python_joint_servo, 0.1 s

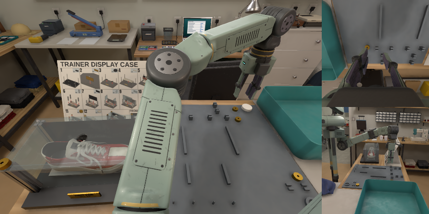R joints 31 114 92 61 67 101 -65, 495 -551 187, -2 1 -100, 49 87 1, 40. Torso joints 616. Base. Head -29 41. Camera 230 -40 534, 66 -36 -66, -48 -88 0
arm.servo_j([0.542, 1.984, 1.598, 1.071, 1.175, 1.756, -1.133])
arm.gripper.move(0.040)
torso.move(0.616)
base.move(0.000, 0.000, 0.000)
head.move(-0.500, 0.722)

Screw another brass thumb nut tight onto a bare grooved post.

arm.servo_j([0.621, 1.919, 1.661, 0.999, 1.223, 1.686, -1.223])
